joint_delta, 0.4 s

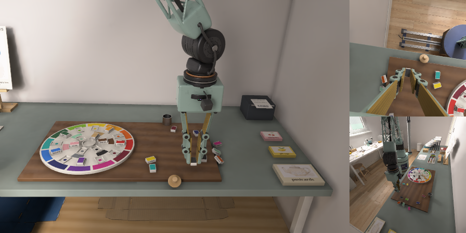R joints 25 36 106 0 37 -66, 704 -316 69, 1 0 -100, -66 75 -1, 18. Torso joints 51. Base. Camera 68 -699 566, 72 53 -45, 61 -79 5

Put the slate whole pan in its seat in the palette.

R459457576501471578494 B500500500
